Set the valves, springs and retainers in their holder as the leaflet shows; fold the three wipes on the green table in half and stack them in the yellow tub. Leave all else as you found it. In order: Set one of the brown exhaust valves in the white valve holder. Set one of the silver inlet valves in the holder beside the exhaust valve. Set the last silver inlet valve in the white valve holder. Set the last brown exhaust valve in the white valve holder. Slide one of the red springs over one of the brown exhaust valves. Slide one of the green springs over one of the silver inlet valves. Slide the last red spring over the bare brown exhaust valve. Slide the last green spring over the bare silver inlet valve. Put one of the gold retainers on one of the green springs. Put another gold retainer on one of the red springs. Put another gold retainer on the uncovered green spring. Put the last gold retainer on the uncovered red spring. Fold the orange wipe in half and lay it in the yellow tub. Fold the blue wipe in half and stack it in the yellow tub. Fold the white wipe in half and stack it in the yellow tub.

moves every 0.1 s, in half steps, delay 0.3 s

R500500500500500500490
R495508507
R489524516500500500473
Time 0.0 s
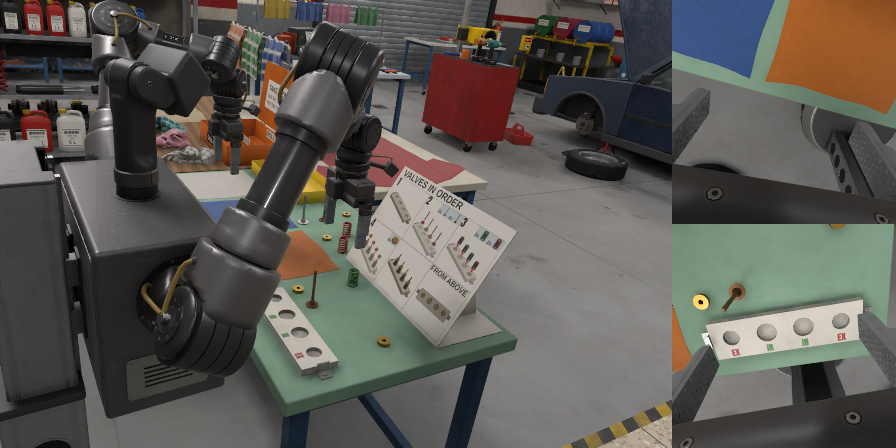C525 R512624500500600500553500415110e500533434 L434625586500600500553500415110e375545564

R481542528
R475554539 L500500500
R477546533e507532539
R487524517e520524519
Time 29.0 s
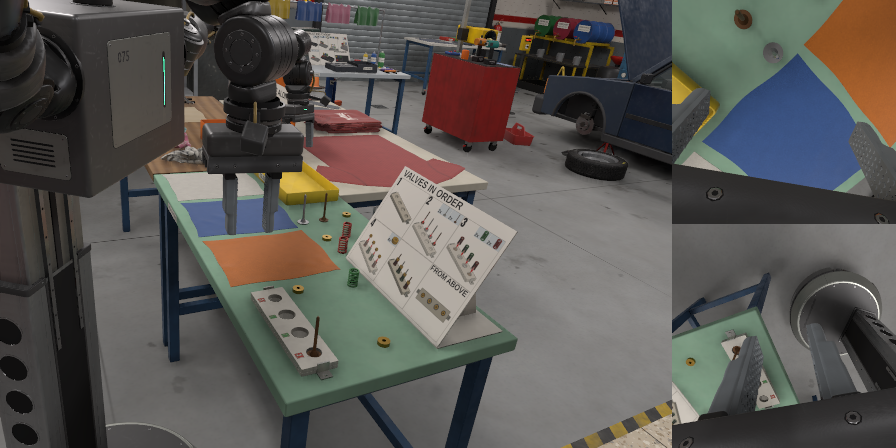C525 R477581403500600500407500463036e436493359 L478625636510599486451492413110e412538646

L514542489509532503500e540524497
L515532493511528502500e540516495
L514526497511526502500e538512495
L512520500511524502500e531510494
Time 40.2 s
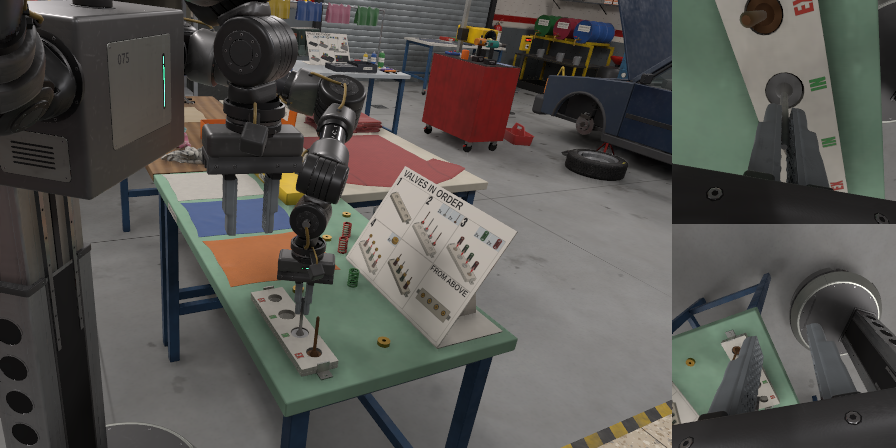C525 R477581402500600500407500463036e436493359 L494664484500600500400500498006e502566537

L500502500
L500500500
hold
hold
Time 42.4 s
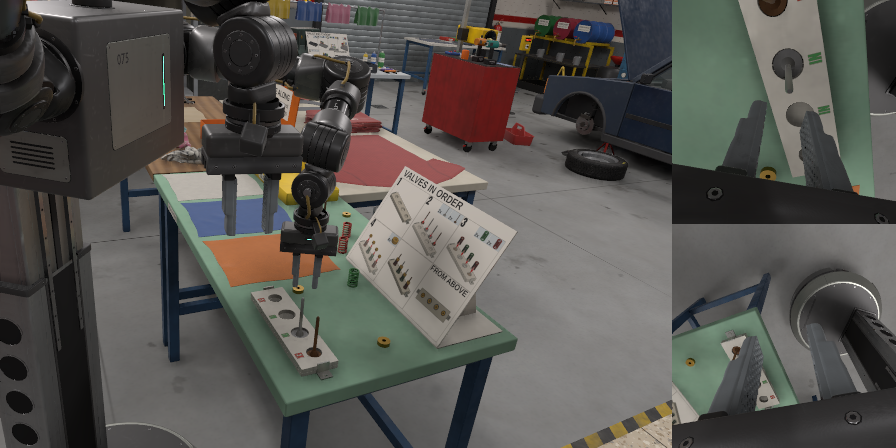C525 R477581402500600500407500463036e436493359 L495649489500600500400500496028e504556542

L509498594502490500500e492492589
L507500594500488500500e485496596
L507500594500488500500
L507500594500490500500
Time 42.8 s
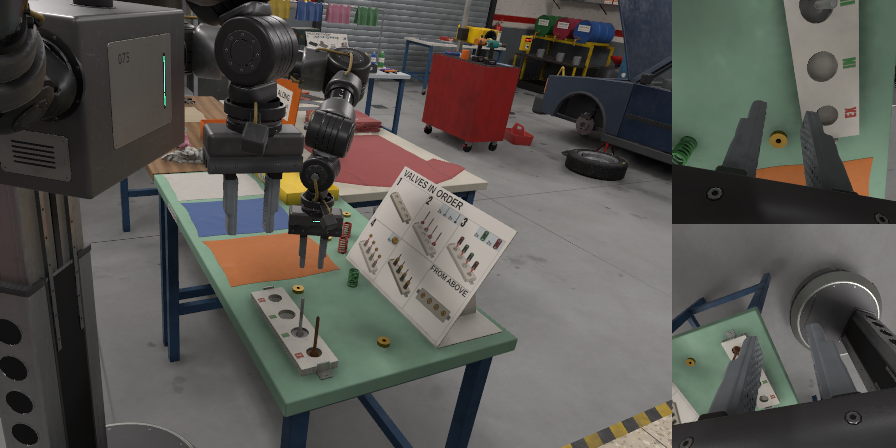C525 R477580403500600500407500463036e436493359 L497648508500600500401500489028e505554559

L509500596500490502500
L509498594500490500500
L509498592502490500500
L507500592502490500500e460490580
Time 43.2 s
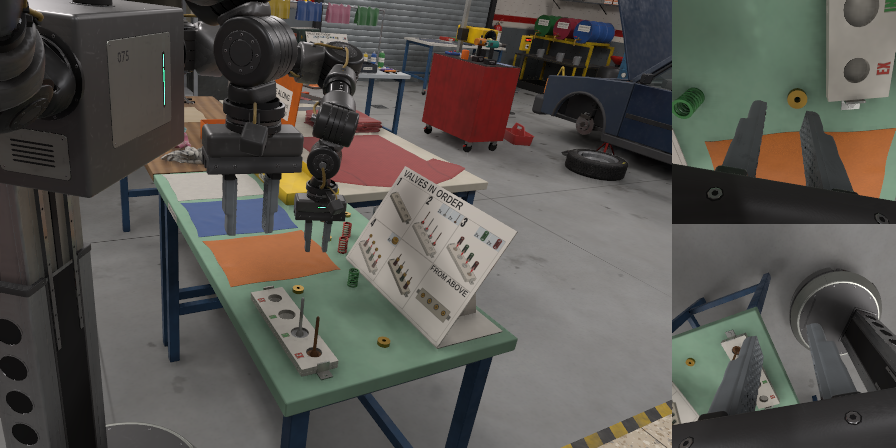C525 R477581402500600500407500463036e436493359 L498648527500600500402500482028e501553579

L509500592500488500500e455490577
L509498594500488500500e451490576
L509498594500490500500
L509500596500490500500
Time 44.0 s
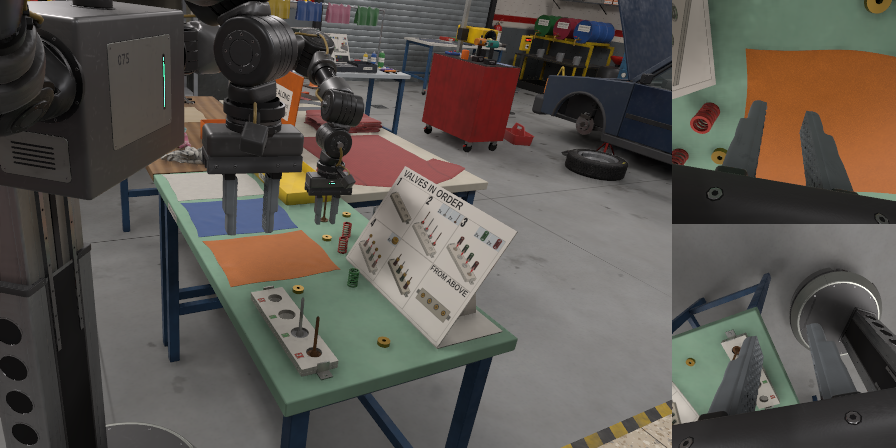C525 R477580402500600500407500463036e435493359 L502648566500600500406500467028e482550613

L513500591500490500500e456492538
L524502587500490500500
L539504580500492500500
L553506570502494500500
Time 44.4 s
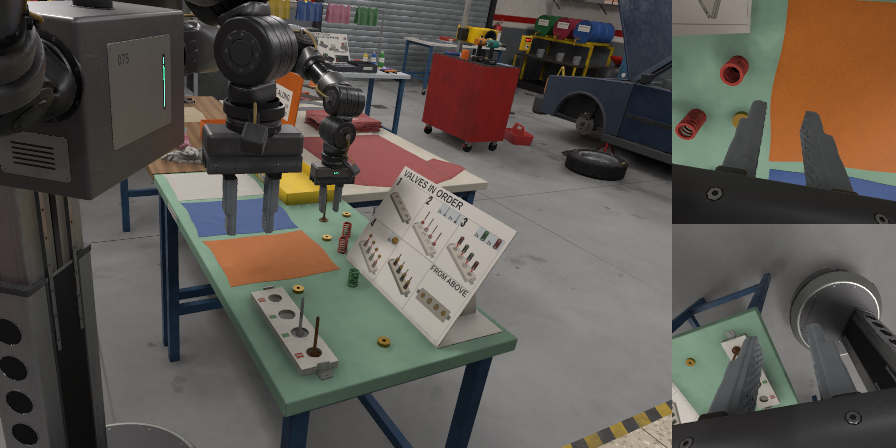C525 R477581402500600500407500463036e435493359 L504647585500600500408500460028e470550625

L563508566502494500500
L568508561500494500500
L570508562500494500500
L568508561502496500500
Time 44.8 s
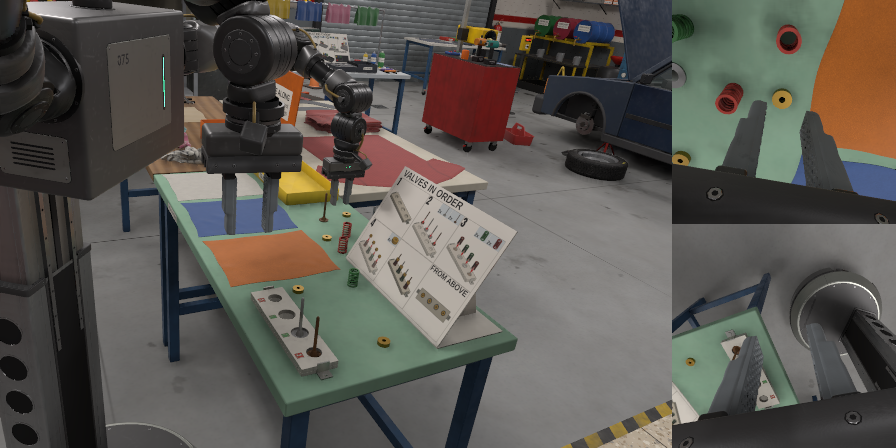C525 R477580403500600500407500463036e435493359 L513648601500600500411500455028e466550628

L568508563502496498500
L565506557502494498500
L556506551
L544504539502496500500
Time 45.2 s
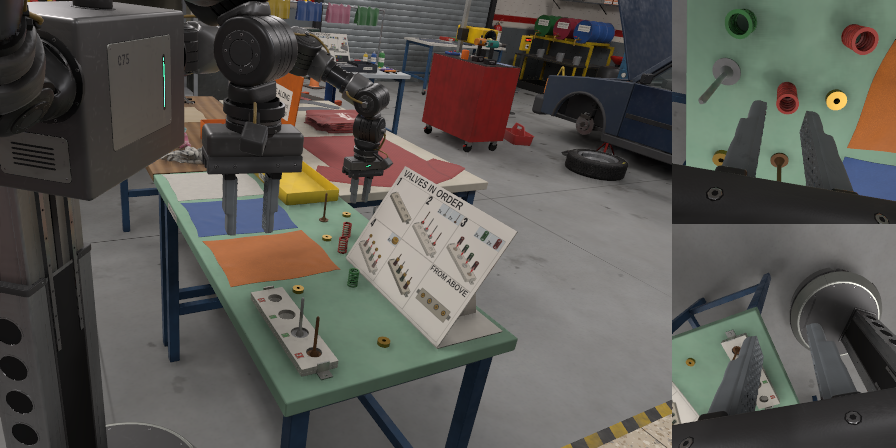C525 R477581402500600500407500463036e435493359 L527650614499600500412499452028e473551622

L529502527
L517500513
hold
hold
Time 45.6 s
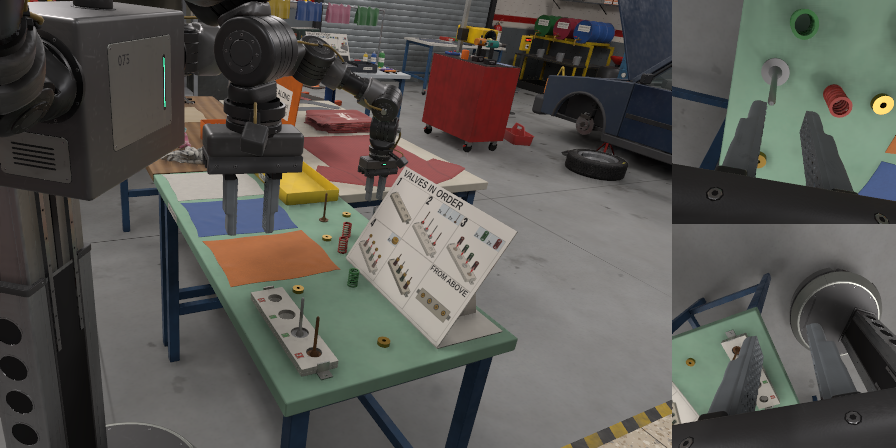C525 R477581402500600500407500463036e435493359 L538651624500600500414500449028e482555613

hold
L500508500
L500518500
L500530500
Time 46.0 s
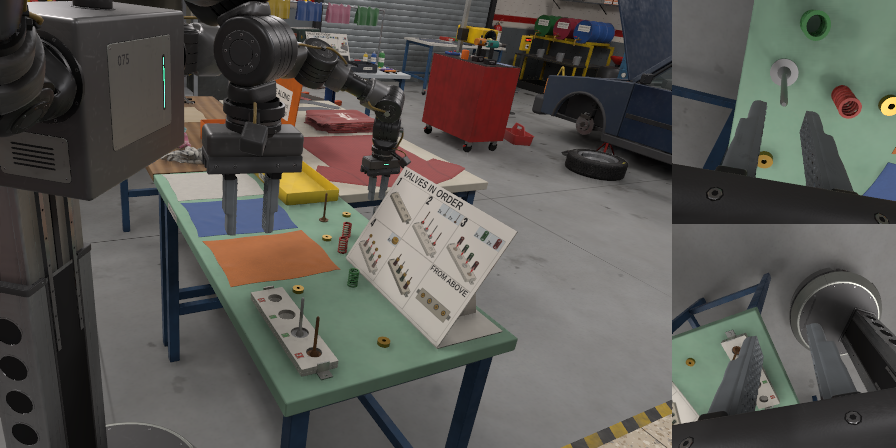C525 R477581402500600500407500463036e435493359 L539651625500600501414500449028e484556610

L500534500
L498538500
L498538502
L498536500
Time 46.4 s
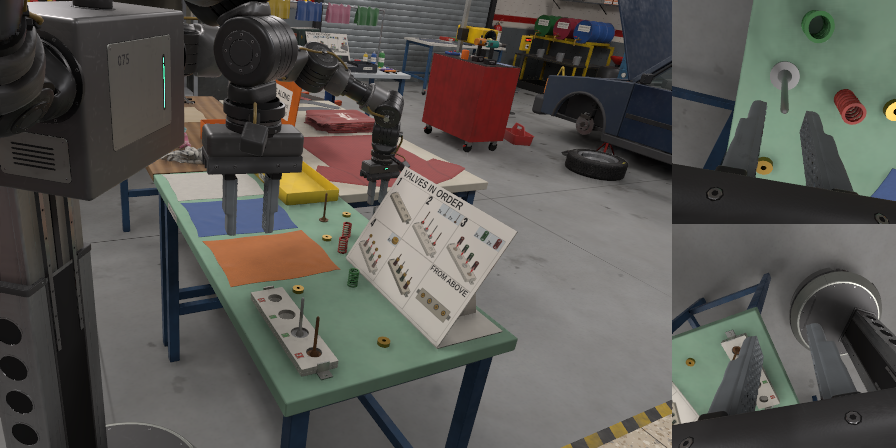C525 R477581402500600500407500463036e435493359 L539656625500600501414500449028e485558609

L500532500
L500522500
L500516500
hold
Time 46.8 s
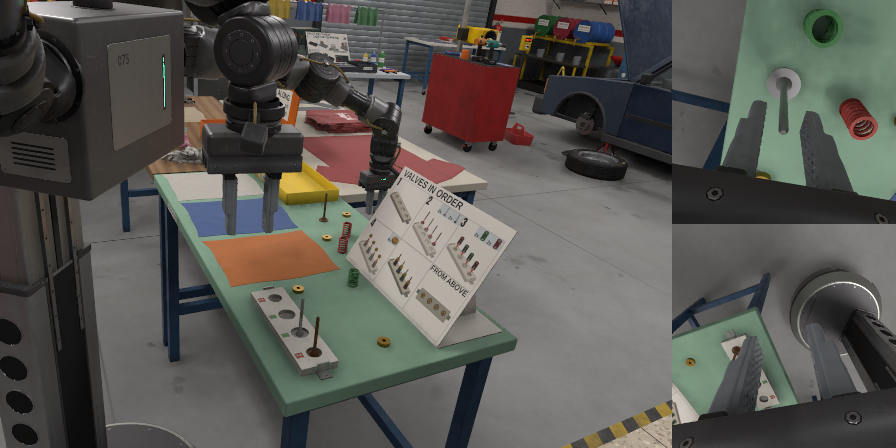C525 R477581402500600500407500463036e435493359 L539663625500600501414500449028e486564606

L498502500
hold
hold
L500500500498500500500
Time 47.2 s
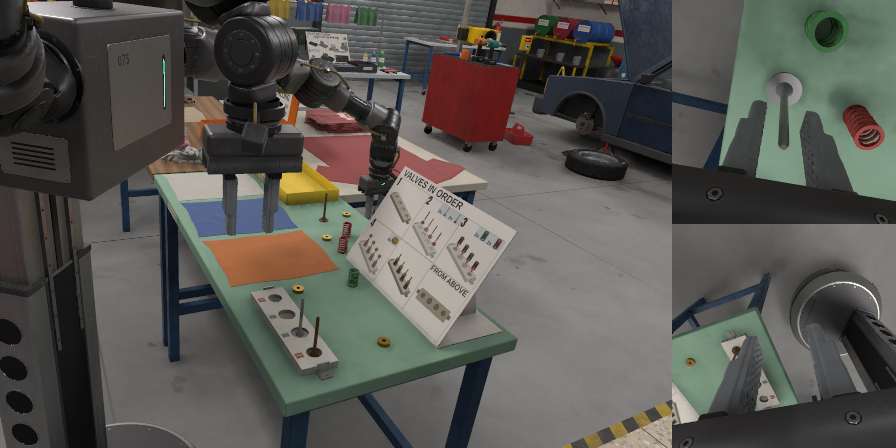C525 R477581402500600500407500463036e435493359 L539666625500600501414500449028e487568604

hold
hold
hold
L500500500500500500472
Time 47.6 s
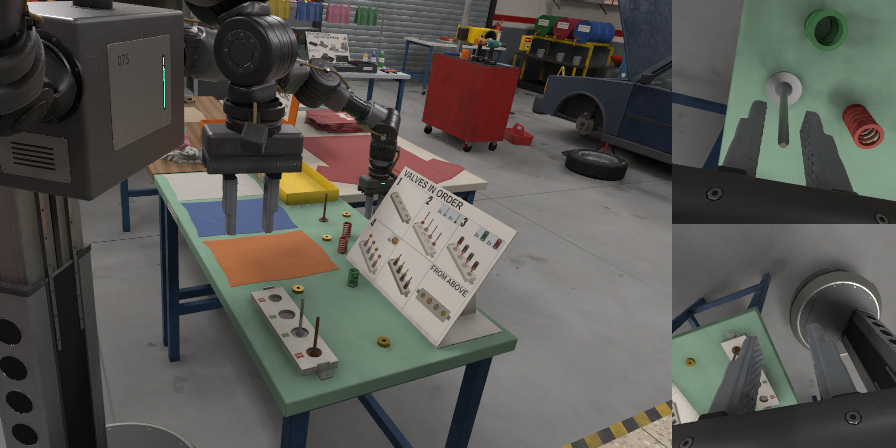C525 R477581402500600500407500463036e435493359 L539666625500600500414500449028e486568605

hold
hold
hold
hold
hold
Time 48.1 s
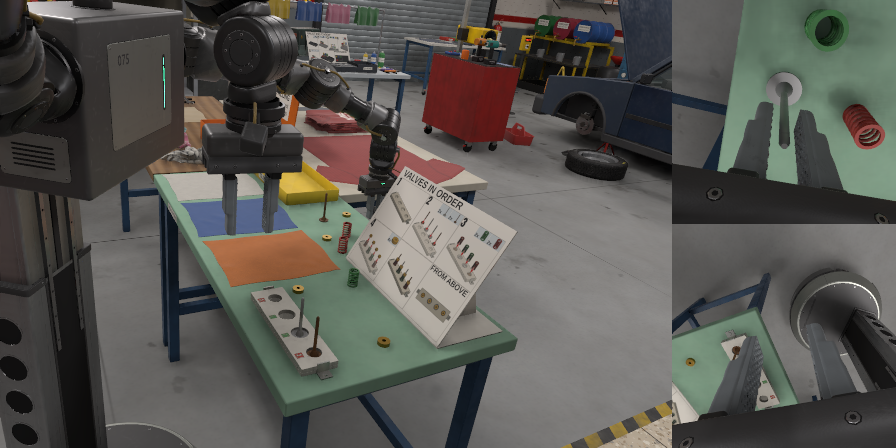C525 R477581402500600500407500463036e435493359 L539666625500600500414500449012e487568604

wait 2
L500478500e494470513
L498456498e491454526
L495434497
L490428492
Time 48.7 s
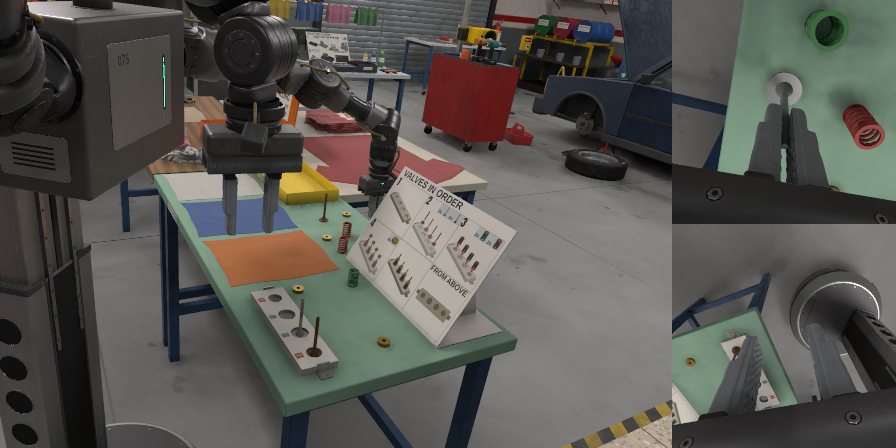C525 R477581402500600500407500463036e435493359 L539666625500600500414500449006e487568604

L476436478
L459458463500502500500
L446478451500504500500
L437490442500506500500
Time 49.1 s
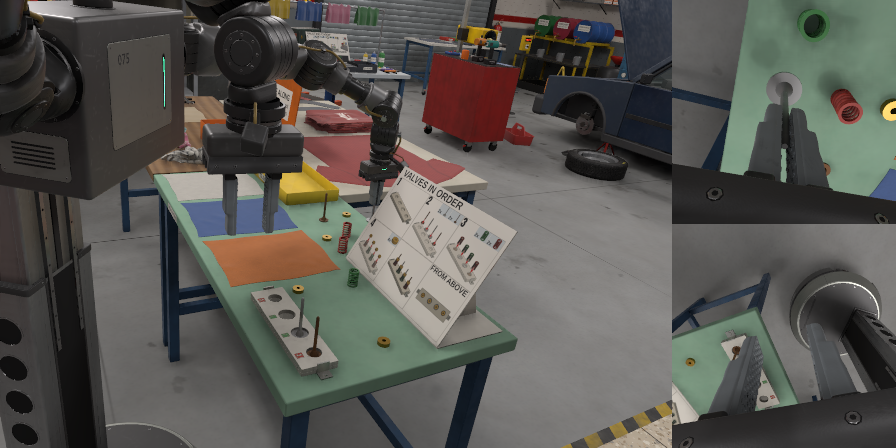C525 R477581402500600500407500463036e435493359 L537653624500600500414500449006e484557611

L432496439498506500500
L432498437498506500500
L431498435e470494526
L431498435498504502500e479494518
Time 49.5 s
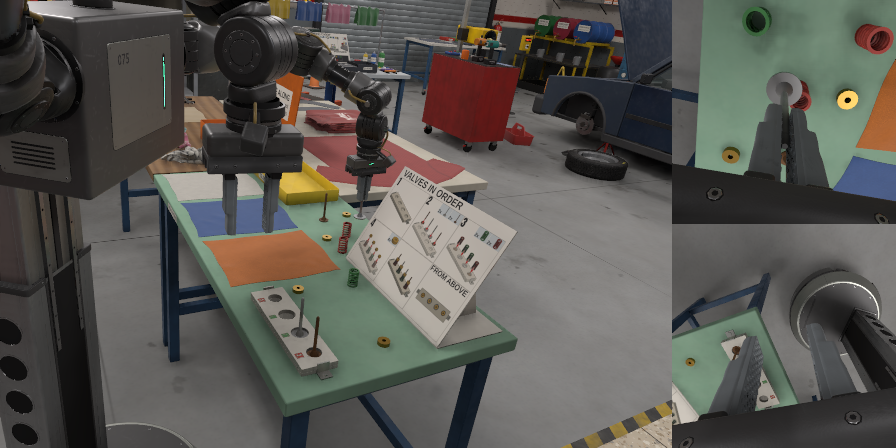C525 R477581403500600500407500463036e435493359 L526649614501600501413501451006e474551622

L435498435498506502500e486494511
L439500432500506502500e491500506
L452502425500508500500e507506495
L465502419498510500500e521508484
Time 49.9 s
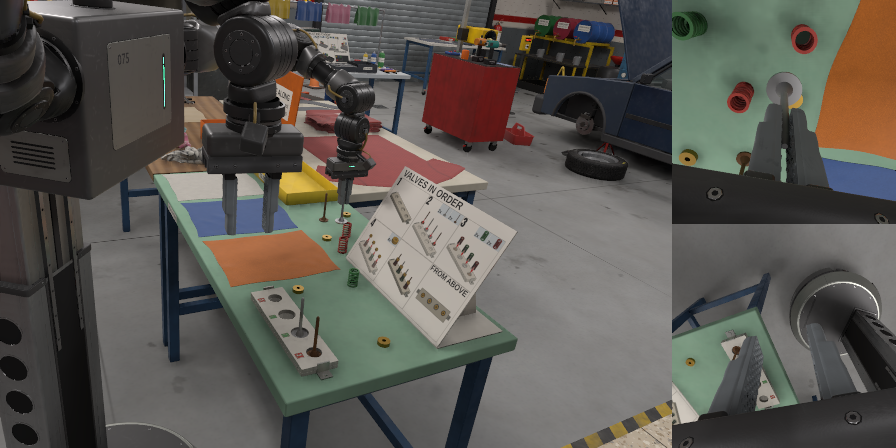C525 R477580402500600500407500463036e436493359 L512648601500600500411500454006e466550628

L476502413498512500500e541502468
L480506410500512502500
L482506410500512500500
L484504409500512500500
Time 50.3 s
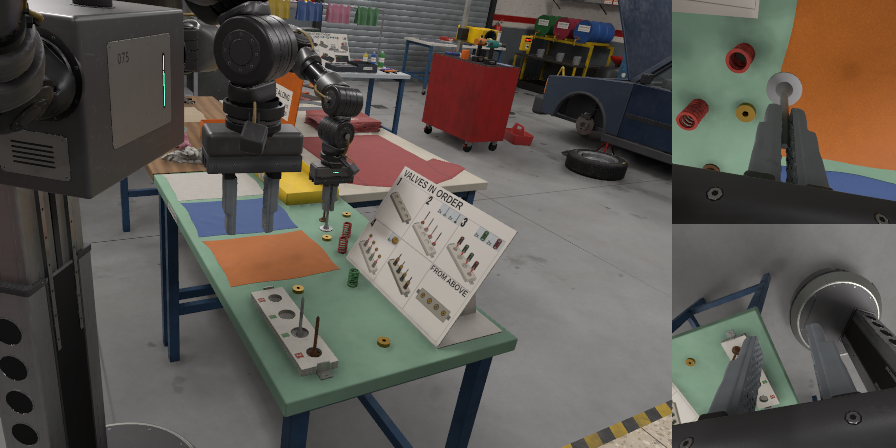C525 R477580403500600500407500463036e436493359 L503648585500600500409500460006e467550627

L482504410498512500500
L482504412498512500500
L482506412500512500500
L481506408500512500500e557508421
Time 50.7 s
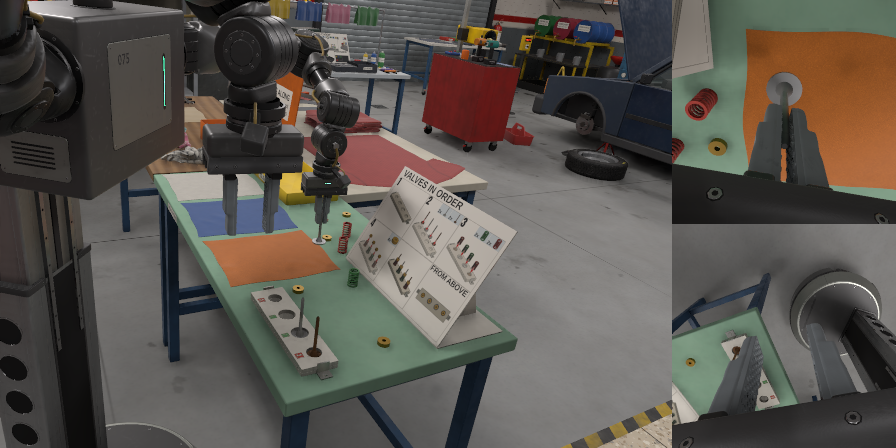C525 R477581402500600500407500463036e435493359 L499650566500600500405500468006e478552617

L483504408500512500500e554506417
L484504409500512500500e548510416
L482504410498512500500e541512415
L482506412498512500500e537510414
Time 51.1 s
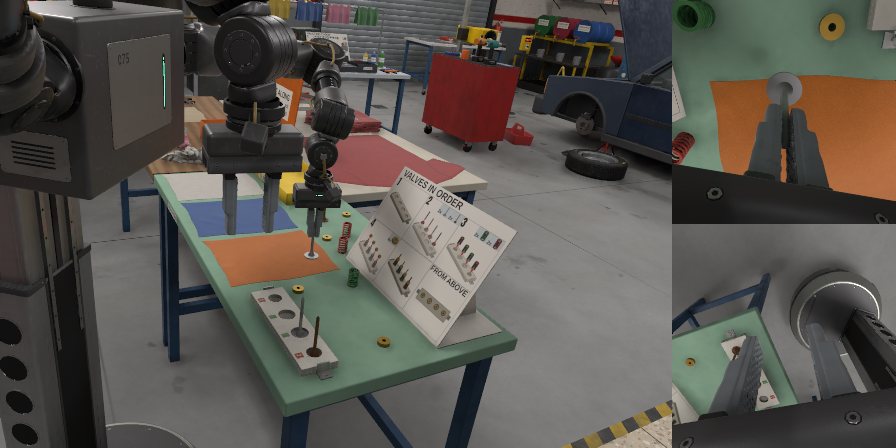C525 R477581403500600500407500463036e435493359 L495651548500600500403500476006e489554603

L482506412500512500500
L482506410500512500500
L482504410500512500500
L482504410500512500500
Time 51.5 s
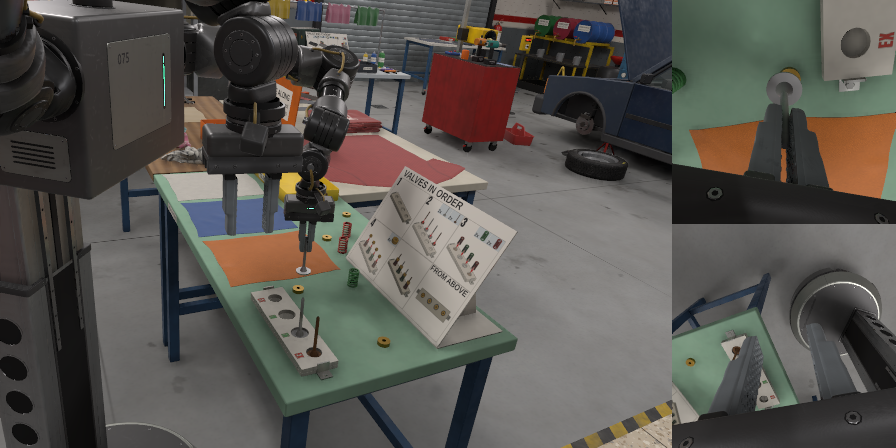C525 R477581402500600500407500463036e436493359 L491652529500600500401500485006e498556586

L483504416500512500500
L485504428500510500500e509494415
L490502445498508500500e506478430
L493500463e504478455
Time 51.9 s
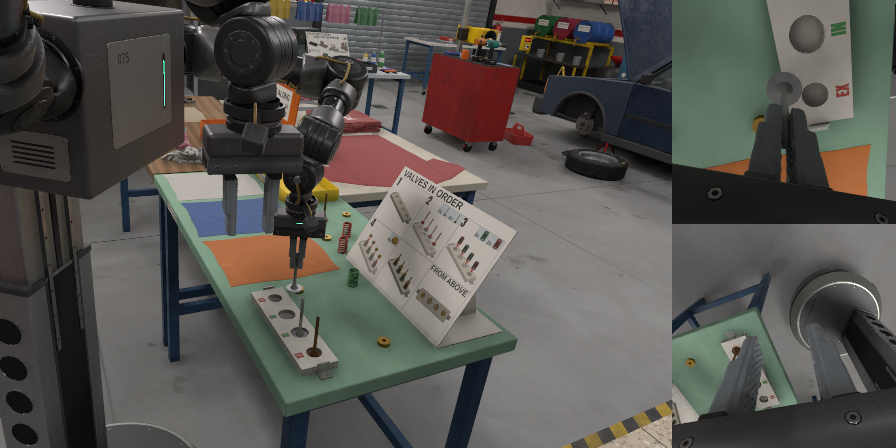C525 R477581402500600500407500463036e436493359 L488653510500600500400500493006e503559565

L497500482500502500500e500496476
L499500494e500500490
hold
hold
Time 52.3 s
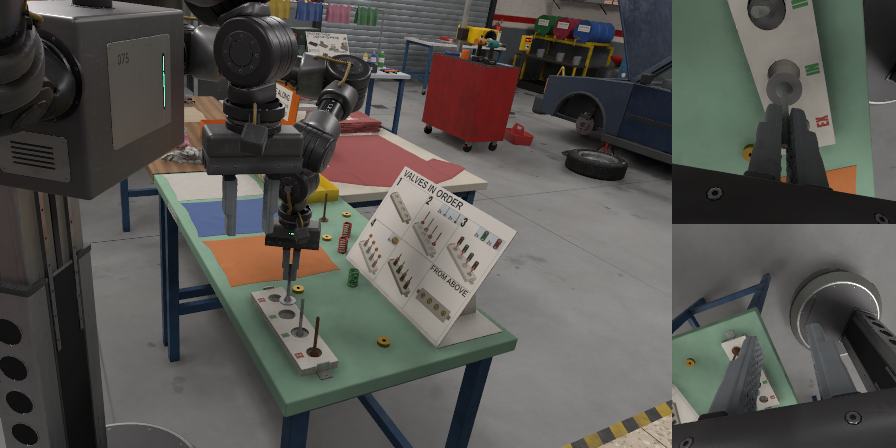C525 R477581402500600500407500463036e436493359 L485654500500600500400500498006e505557551

hold
L500502500
L500506500
L502508502
L502510502
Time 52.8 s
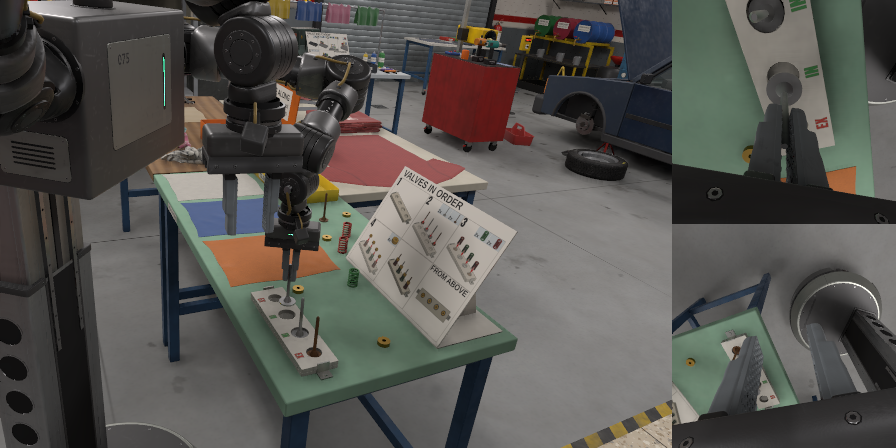C525 R477581402500600500407500463036e435493359 L486654500500600500400500498006e505557550

L500510502
L500510500
L500510500
L500510500
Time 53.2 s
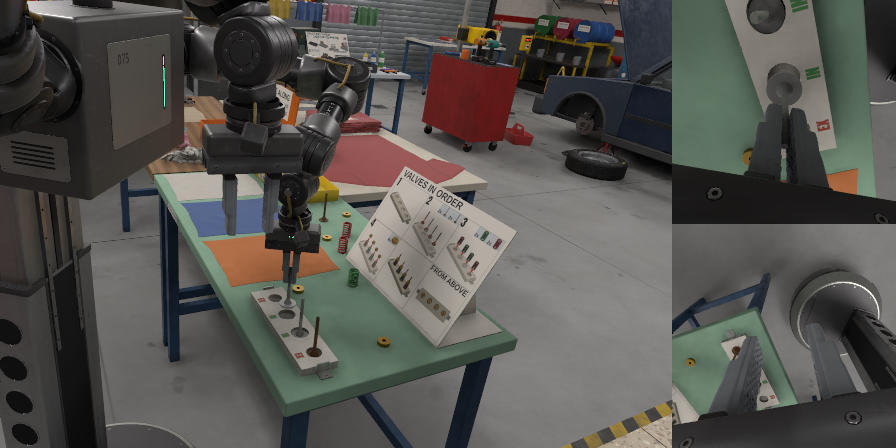C525 R477581402500600500407500463036e435493359 L486656500500600500400500498006e505558550

L498510500
L498510500
L500510500
L500508500
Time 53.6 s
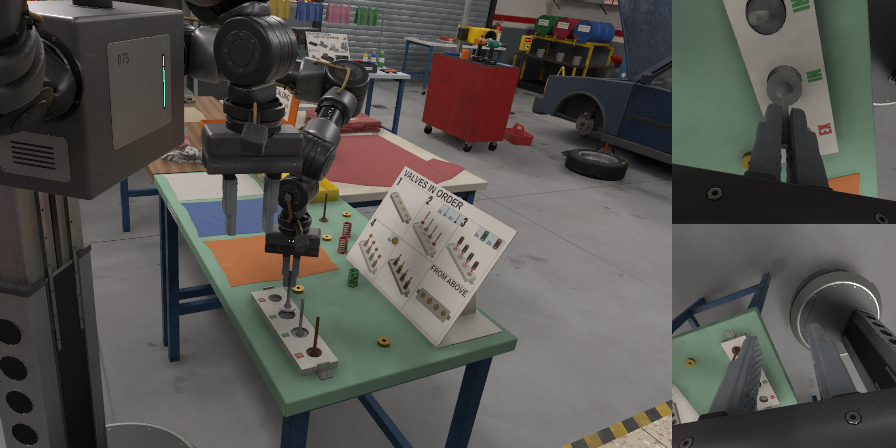C525 R477581402500600500407500463036e435493359 L486658500500600500400500498006e504560550

L500508500
L500508500
L500508500
L500506500
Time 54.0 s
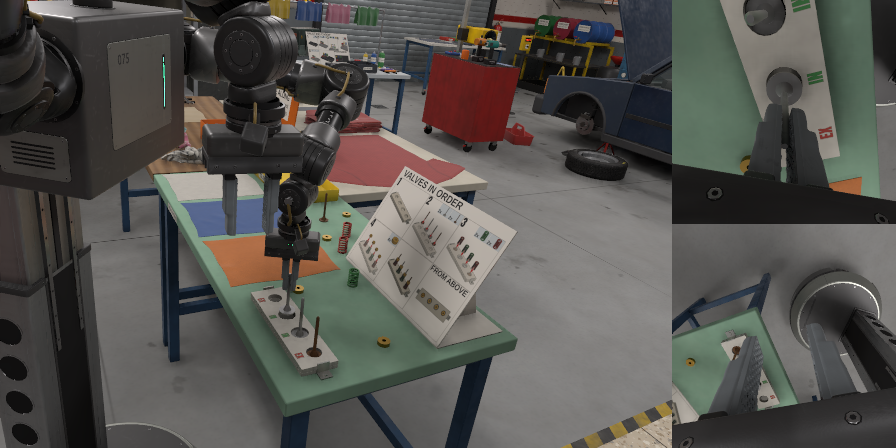C525 R477581402500600500407500463036e435493359 L486660500500600500400500498006e504562550

L500506500
L498506500
L498506500
L500506500
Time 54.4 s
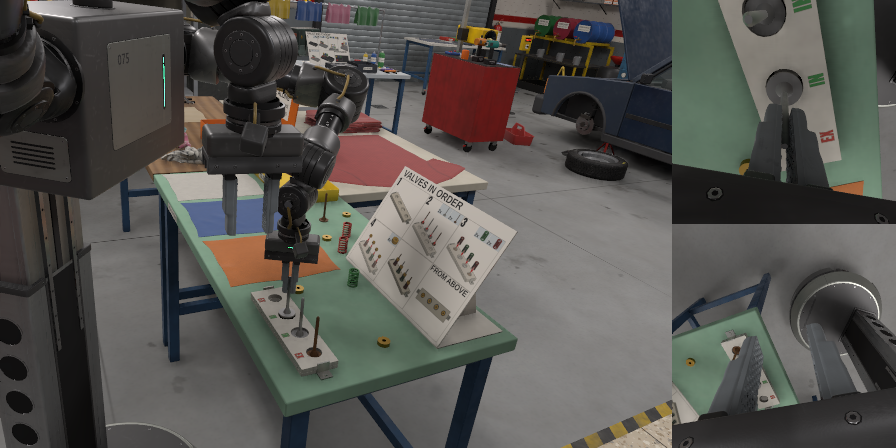C525 R477581402500600500407500463036e435493359 L486662500500600500400500498006e504563550

L500506500
L500504500
L500502500
L500502500
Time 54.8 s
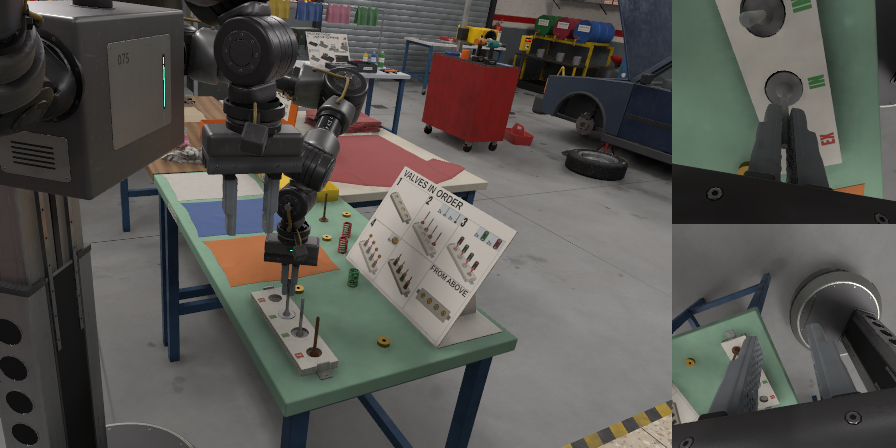C525 R477581402500600500407500463036e435493359 L486663500500600500400500498006e504564550

L500502500
L500502500
L500502500
hold
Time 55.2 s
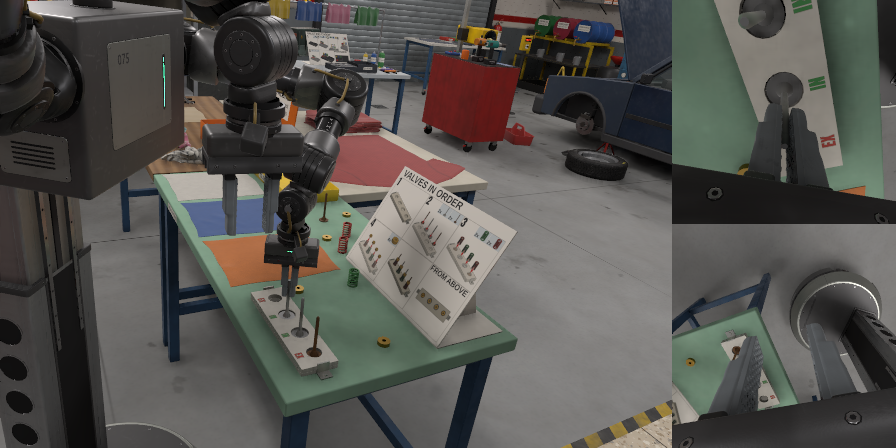C525 R477581402500600500407500463036e435493359 L486664500500600500400500498006e504565550

L500502500
hold
L500500500
hold
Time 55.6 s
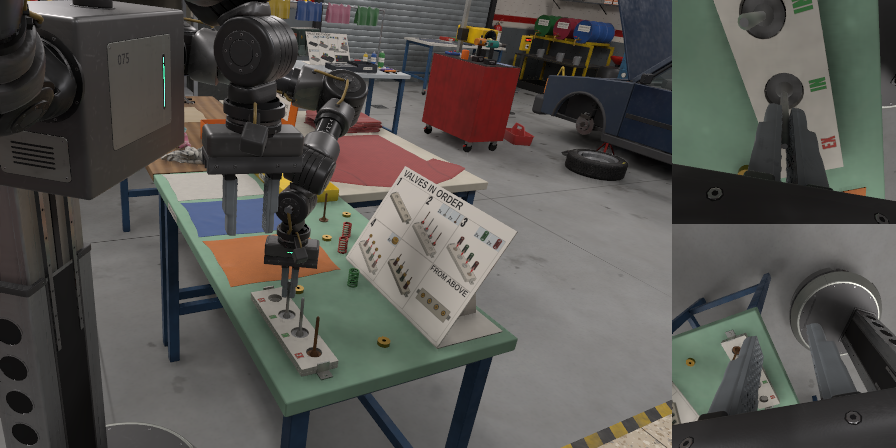C525 R477581402500600500407500463036e435493359 L486664500500600500400500498006e504565549

hold
hold
hold
hold
L500500500500500500522
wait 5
L498480502
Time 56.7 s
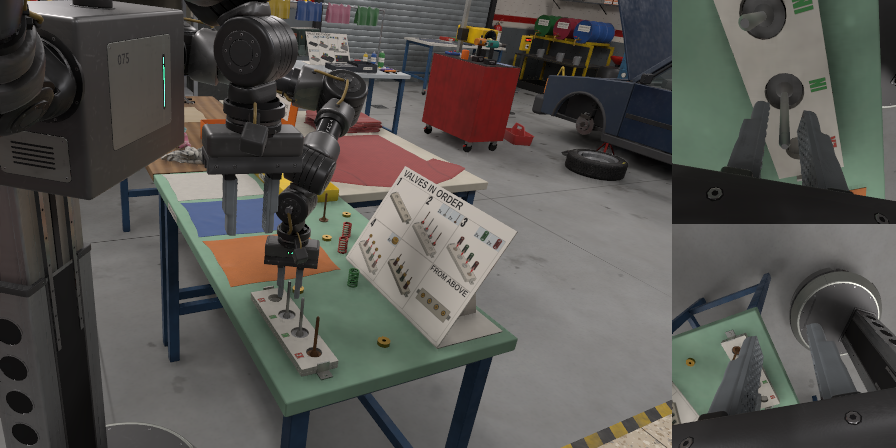C525 R477581402500600500407500463036e435493359 L486664500500600500400500498028e504565549

L498456502
L501436504
L500430512
L502442534500496500500
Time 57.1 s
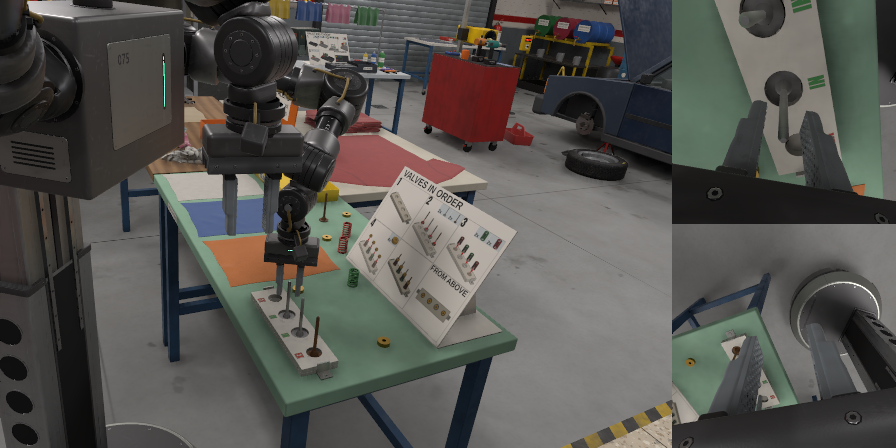C525 R477581402500600500407500463036e435493359 L486662500500600500400500498028e504564550

L504464556500492500500
L506484578500490500500
L506496588500490502500e490484589
L507500592500488502500e483490595
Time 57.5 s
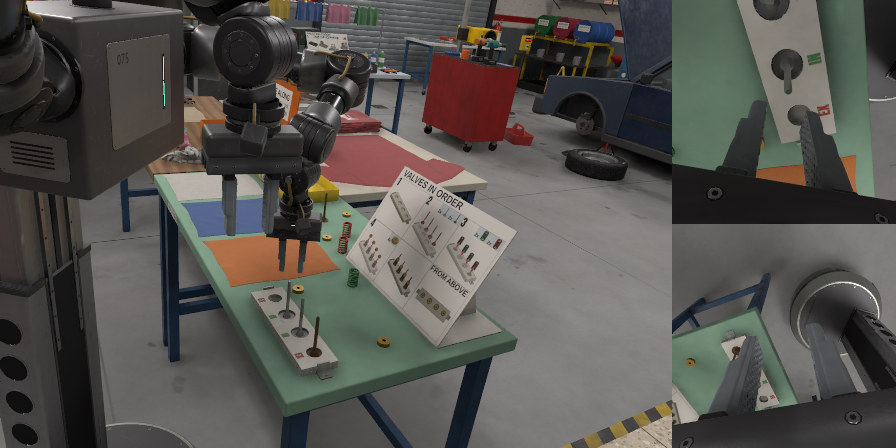C525 R477581402500600500407500463036e436493359 L486649504500600500400500497028e505555554

L506498590500488500500e477494596
L506500590500488500500e472494601
L507500592500488500500
L507498592500490500500
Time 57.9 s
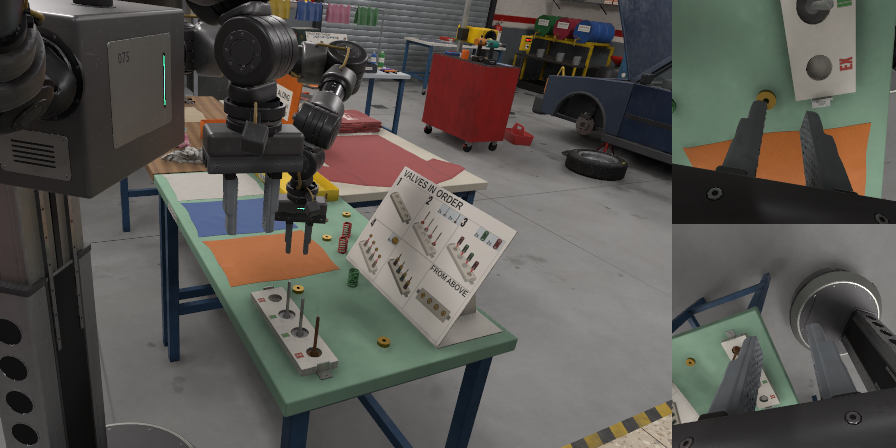C525 R477580403500600500407500463036e436493359 L488648522500600500401500489028e503552572

L505500593502490500500
L507500592502488500500
L507500592500488500500
L507500592500488500500
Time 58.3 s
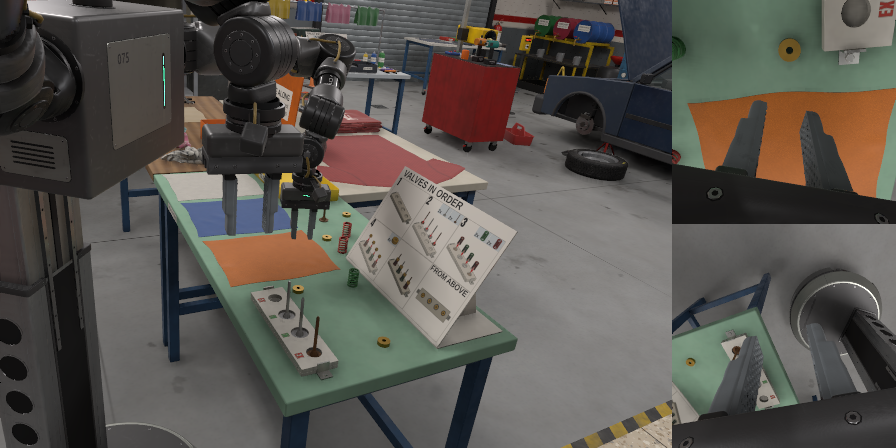C525 R477581402500600500407500463036e436493359 L489648541500600499402500481028e496551593

L507498592500488500500e435490579
L507498592500488500500e433488569
L506500590500490500500
L508500590502490500500
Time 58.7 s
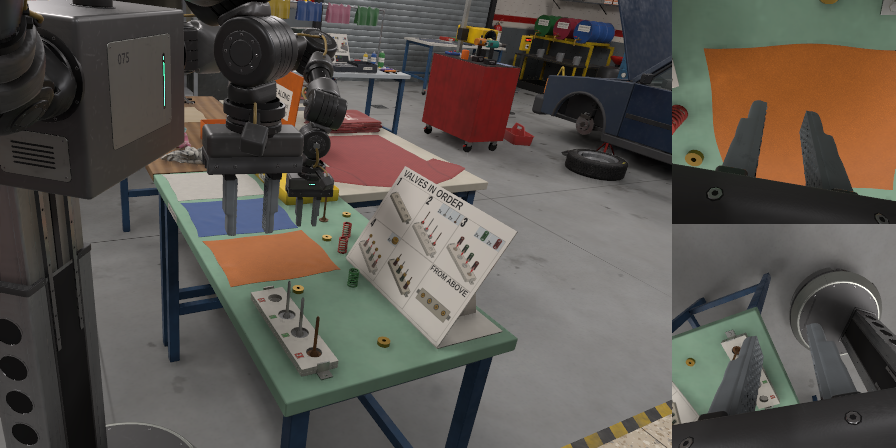C525 R477581402500600500407500463036e436493359 L490648560500600500404500472028e483550612

L508500590502490500500
L510502590502490500500
L513506591500492500500
L514506591500492500500e449496532
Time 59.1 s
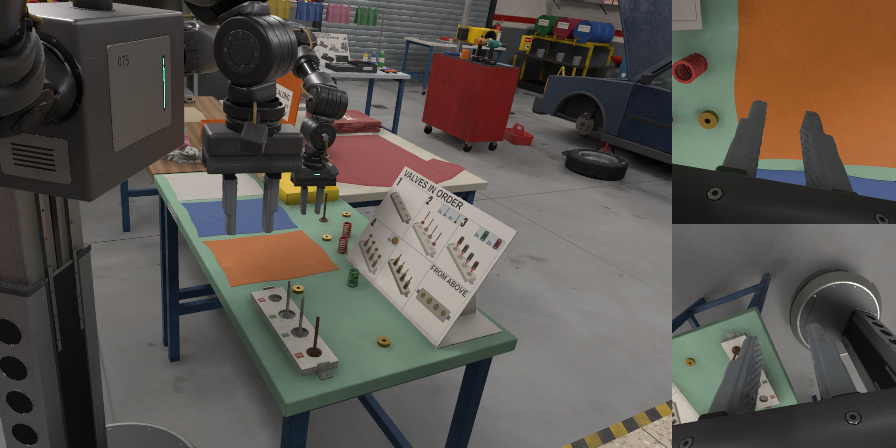C525 R477580402500600500407500463036e435493359 L492648579500600500406500465028e469549625

L513506591500492500500
L514506589502494500500
L513508591502494500500
L514506591502492500500
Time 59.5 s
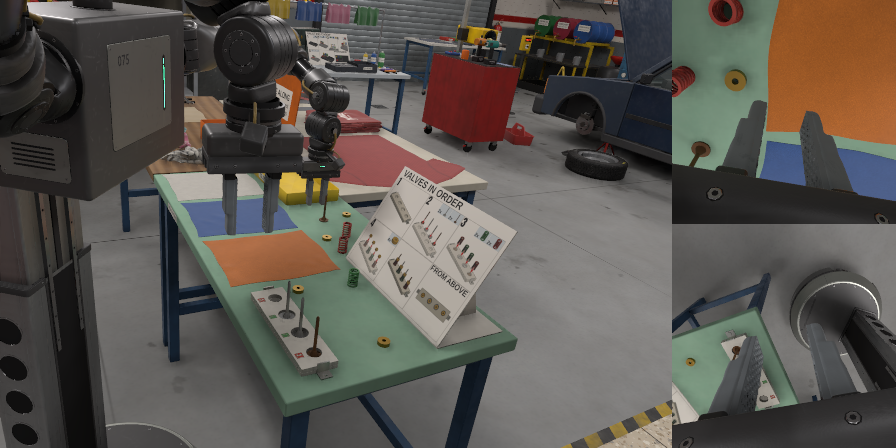C525 R477580403500600500407500463036e435493359 L495649598500600499409499459028e457549634

L513506591500492500500
L514506591500492498500
L514506589502492498500
L513504583502494500500
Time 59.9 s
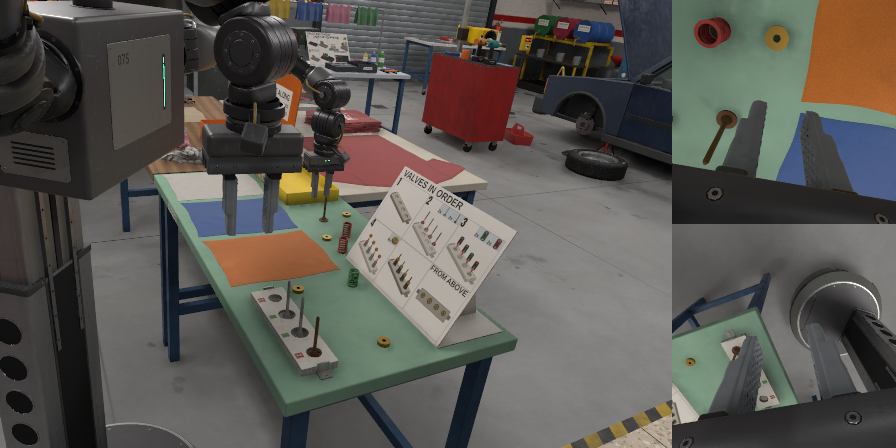C525 R477581402500600500407500463036e435493359 L497650617499600500411499455028e450550637

L511504573500494500500
L508504553500496500500
L505502538502496500500
L502500520
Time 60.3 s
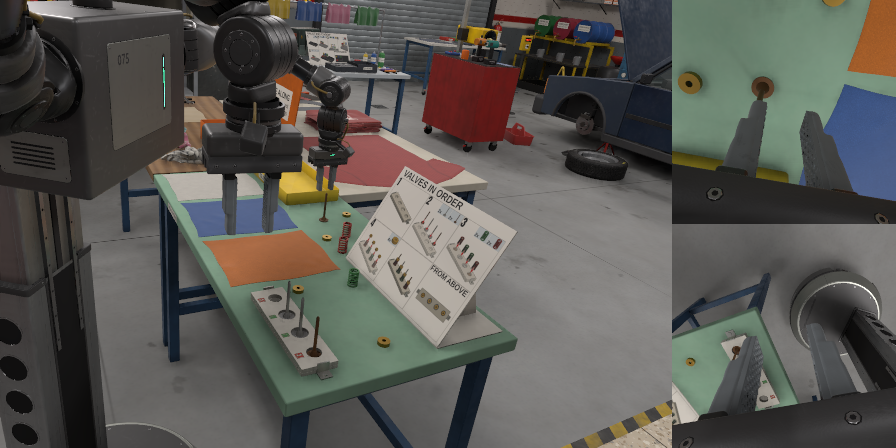C525 R477580403500600500407500463036e435493359 L500651635500600500413500451028e447551638

hold
L500500500
hold
hold
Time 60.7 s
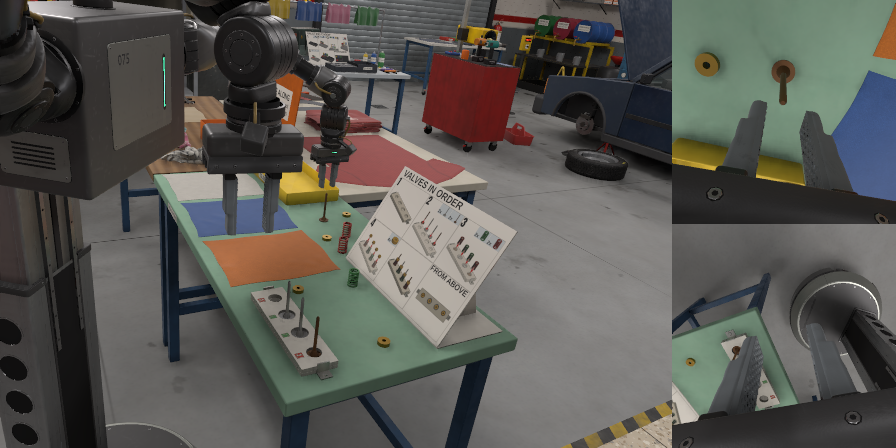C525 R477581402500600500407500463036e435493359 L501652642500600500414500448028e448551638

L500508500e508496499
L500518500
L500526500
L500532498
L500536498
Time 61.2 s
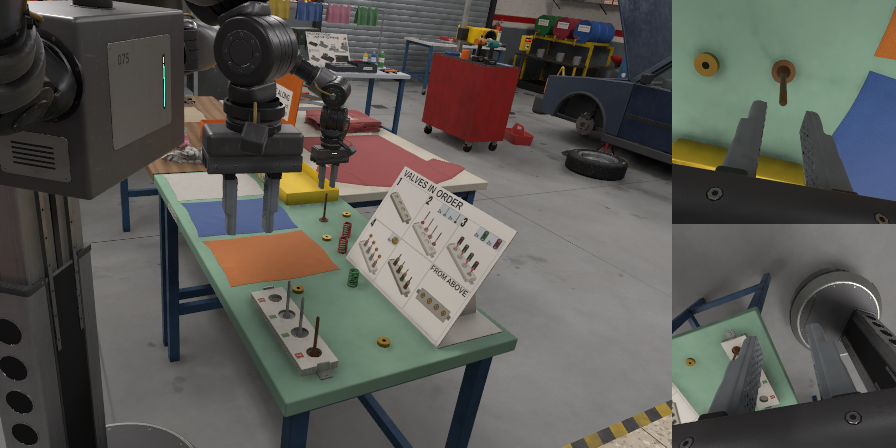C525 R477580402500600500407500463036e435493359 L501653642500600500414500448028e449551638

L502536500
L500534500
L500528500
L498522500
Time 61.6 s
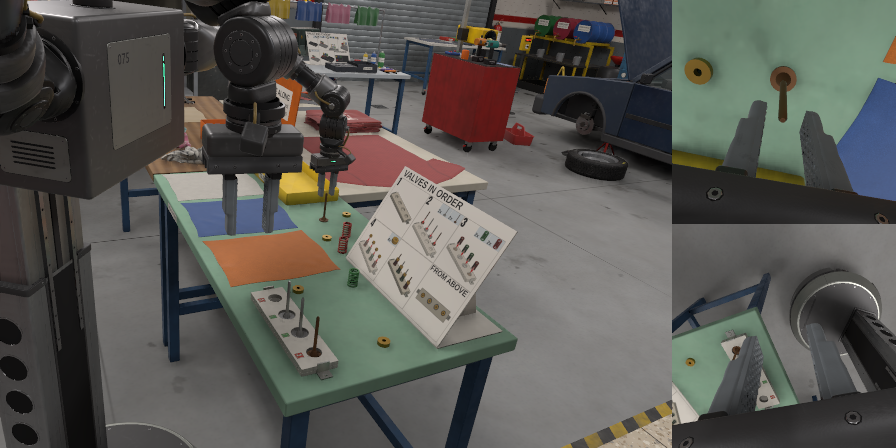C525 R477581402500600500407500463036e436493359 L501660642500600500414500448028e452553636

L500514500
L500508500
hold
hold
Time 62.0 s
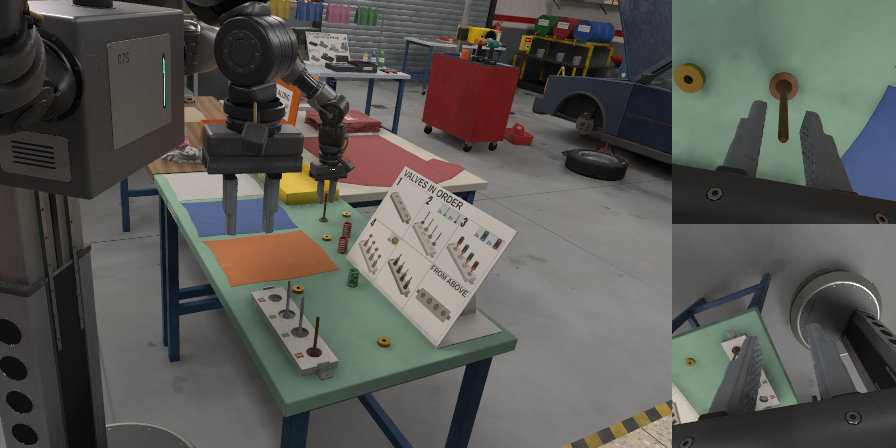C525 R477581402500600500407500463036e436493359 L501665642500600500414500448028e454556635

hold
L500498500500500500472
hold
hold
hold
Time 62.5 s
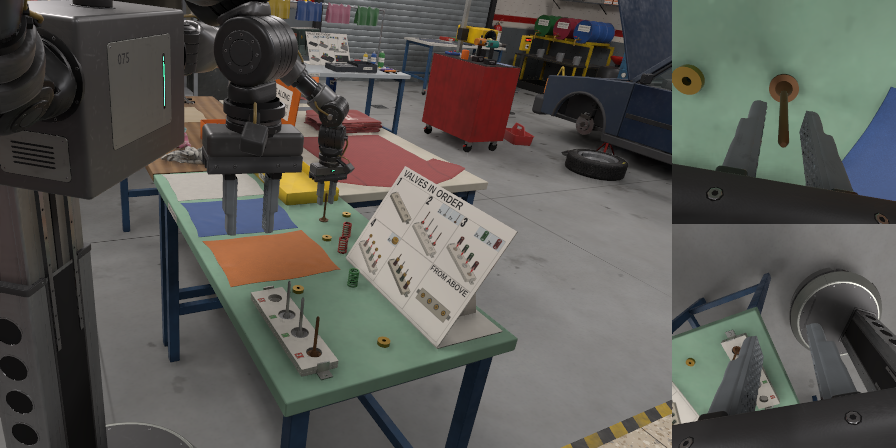C525 R477581402500600500407500463036e436493359 L501666642500600500414500448028e454556635

hold
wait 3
L500480498
L500456498
L499434494
